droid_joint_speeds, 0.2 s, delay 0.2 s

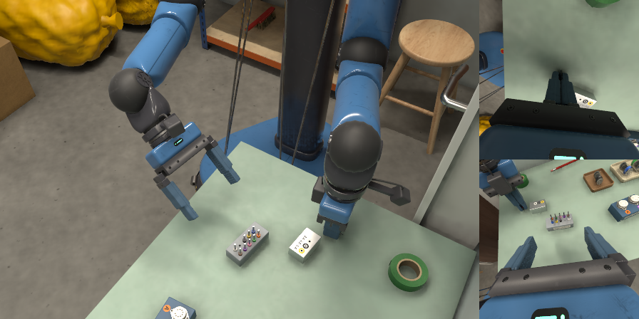R joints -23 32 67 45 -72 118, 608 167 83, 12 78 -62, 99 -15 0, 94. L joints 19 18 92 0 -111 -101, 513 364 16, 0 0 -100, 99 14 0, 6. Torso joints 672. Camera 976 480 744, -53 -37 -76, -55 84 -2

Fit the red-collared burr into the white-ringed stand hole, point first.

[0.00, 0.00, 0.00, 0.00, 0.00, 0.00, 0.00, 0.01, -0.03, 0.03, -0.01, 0.02, -0.78, 1.00, 0.000]
